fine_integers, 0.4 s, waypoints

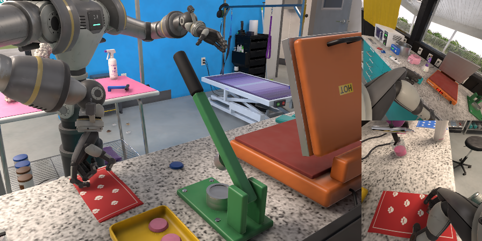R 335 -406 21, 65 -17 -74, -72 -46 -53, 31, tips 13 10 91, 13 69 91, 5 37 62, -8 34 56, -17 33 50. L 512 186 258, 10 -88 -46, -98 -15 9, 81, tips 13 10 103, 18 -89 104, 3 -90 105, -11 -90 102, -24 -88 86. Camera 657 -944 390, -22 91 -36, 97 22 -2
33513,-40586,2144,-22933,14907,-9978,3097,1308,952,9081,1317,6922,9120,530,3696,6250,-842,3384,5581,-1749,3288,4990,51170,18613,25846,17054,-13803,9520,8060,1261,1032,10331,1774,-8901,10426,335,-8951,10525,-1056,-9011,10210,-2359,-8789,8573

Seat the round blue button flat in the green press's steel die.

33631,-34335,313,-23277,14497,-8098,3098,1299,936,9076,1226,6980,9180,530,3692,6181,-847,3389,5596,-1717,3287,5007,51048,18596,25922,17046,-13817,9530,8060,1259,1027,10332,1774,-8898,10428,335,-8947,10526,-1057,-9014,10208,-2359,-8787,8575
